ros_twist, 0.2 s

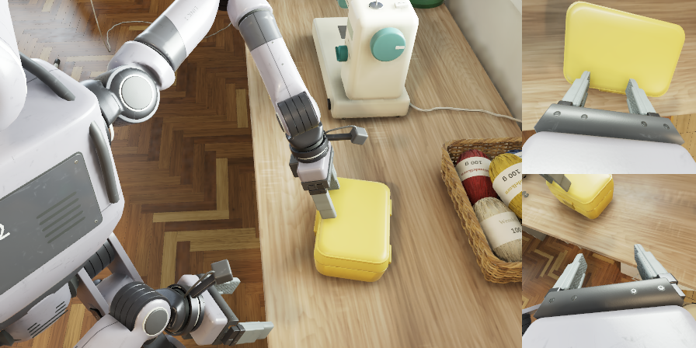R 363 194 114, 20 73 -65, 97 -25 1, 86. L 312 488 90, 29 18 -94, 52 -86 0, 65. Camera 686 -136 877, -47 53 -71, 75 66 0

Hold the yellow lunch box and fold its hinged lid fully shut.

right_twist: {linear: {x: -0.002, y: 0.000, z: 0.002}, angular: {x: 0.00, y: 0.00, z: 0.00}}
right_gripper: {position: 0.086}
left_twist: {linear: {x: -0.039, y: 0.196, z: 0.000}, angular: {x: 0.00, y: 0.00, z: 0.00}}
left_gripper: {position: 0.066}
